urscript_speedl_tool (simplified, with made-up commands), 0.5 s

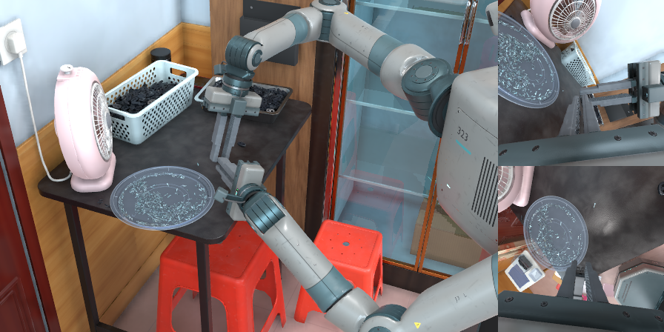R -72 883 1306, -23 94 -25, 89 31 33, 18. L -64 888 1277, -38 14 91, 23 -94 24, 8. Camera 993, 0 57 82, 100 0 0

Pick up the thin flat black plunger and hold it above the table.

right: speedl(in_tool([-0.010, -0.001, 0.001, 0.00, 0.01, 0.01]), a=5)
right: rq_move(255)
left: speedl(in_tool([0.000, 0.000, 0.000, 0.00, 0.00, 0.00]), a=5)
left: rq_move(237)
